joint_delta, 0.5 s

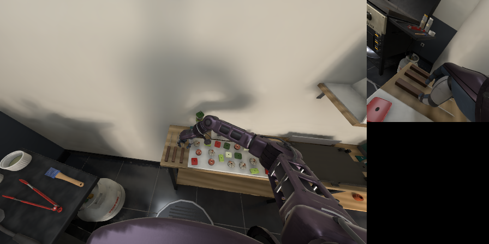R joints 55 24 -81 79 101 -54 -48, 425 48 54, -23 11 -97, 0 99 11, 15, tips 13 20 104, 13 59 106, 5 37 62, -9 34 56, -18 33 50. Torso joints 773. Base. Head 8 52. Camera 126 9 647, 61 9 -79, 14 -99 0

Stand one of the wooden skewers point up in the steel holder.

R467468505429502508442499t500500500i500499499m500500500r500500500l500500500 B500500500
